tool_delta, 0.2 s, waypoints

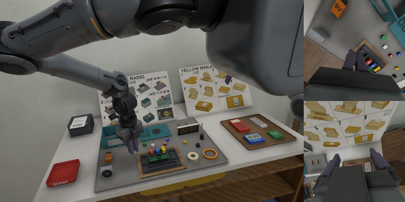R 421 343 909, -8 91 42, 98 0 18, 94. L -123 471 566, 0 100 1, 74 -1 68, 13. Base. Camera 557, -4 42 91, 99 10 0

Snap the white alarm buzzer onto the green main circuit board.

R500499500500499500500 L480522490500499519487 B500500500
